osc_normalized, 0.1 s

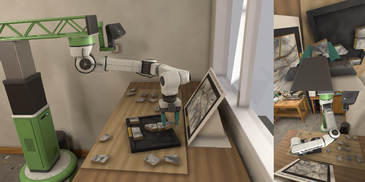R 805 -207 79, 0 0 -100, -97 -24 0, 55. Base. Camera 809 -1149 605, -16 92 -35, 99 14 -7

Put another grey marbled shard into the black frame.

[-0.011, -0.111, -0.004, -0.002, -0.002, -0.107, 0.04, 0.000, 0.000, 0.000]
